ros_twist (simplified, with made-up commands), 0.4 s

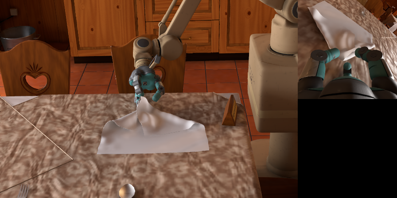R 573 372 817, -9 90 -42, 99 10 0, 42, tips 0 -31 120, 27 16 120, -27 16 120. Camera 424 1849 1603, 8 -88 -47, -100 -7 -5

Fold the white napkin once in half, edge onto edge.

twist: {linear: {x: 0.008, y: -0.068, z: 0.012}, angular: {x: 0.00, y: 0.00, z: 0.00}}
gripper: {position: 0.042}
thumb: {thumb_x: 0.000, thumb_y: 0.000, thumb_z: 0.000}
index: {index_x: 0.000, index_y: 0.000, index_z: 0.000}
middle: {middle_x: 0.000, middle_y: 0.000, middle_z: 0.000}
